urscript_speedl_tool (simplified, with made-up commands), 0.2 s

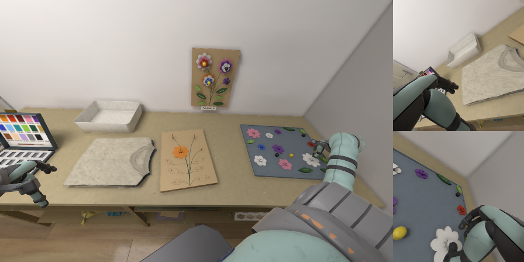R 636 535 406, -1 100 1, 63 0 77, 18, tips 13 18 91, 14 60 92, 5 37 62. L -368 353 142, 0 100 0, 50 0 -87, 81, tips 13 10 103, 18 -89 104, 3 -90 105. Base. Head -30 40. Camera 607, 3 70 71, 100 -5 0

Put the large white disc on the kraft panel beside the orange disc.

right: speedl(in_tool([-0.095, 0.074, 0.062, -0.01, -0.03, 0.27]), a=5)
right: rq_move(199)
right: set_thumb([0.000, 0.000, 0.000])
right: set_index([0.000, 0.000, 0.000])
right: set_middle([0.000, 0.000, 0.000])
left: speedl(in_tool([0.000, 0.000, 0.000, 0.00, 0.00, 0.00]), a=5)
left: rq_move(0)
left: set_thumb([0.000, 0.000, 0.000])
left: set_index([0.000, 0.000, 0.000])
left: set_middle([0.000, 0.000, 0.000])
set_base([0.000, 0.000, 0.00])
set_head([0.00, 0.00])
